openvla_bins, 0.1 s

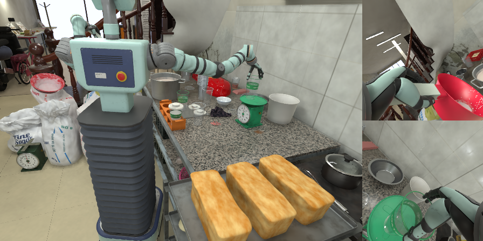R 487 -284 1384, -3 88 47, 95 -12 29, 81, tips 12 -10 103, 18 88 104, 3 86 106. L -584 -592 1465, 20 55 81, -1 83 -56, 27, tips 14 -18 105, 18 -57 106, 4 -58 105. Base. Camera 731, 3 -88 -47

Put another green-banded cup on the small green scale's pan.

128 131 130 128 128 128 221 128 128 128 128 128 128 128 128 128 128 128 128 128 128 128 37 128 128 128 128 128 128 128 128 128 128 128 128
